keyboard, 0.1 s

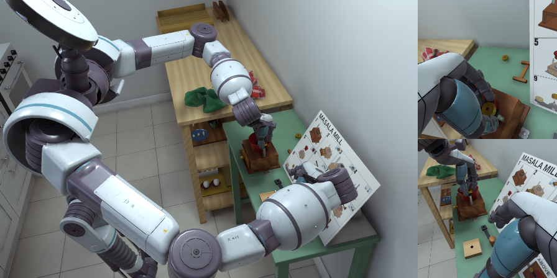R 178 919 826, -53 82 20, 36 0 93, 119, tips 21 -14 152, 30 130 154, 6 130 154. L 122 961 1130, 0 100 0, -43 0 -90, 27, tips 21 -34 153, 33 -82 154, 9 -82 155. Base. Camera 1111, -7 63 77, 99 11 0

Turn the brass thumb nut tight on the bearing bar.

L> x2 thumb 0 -2 0 middle 0 1 0
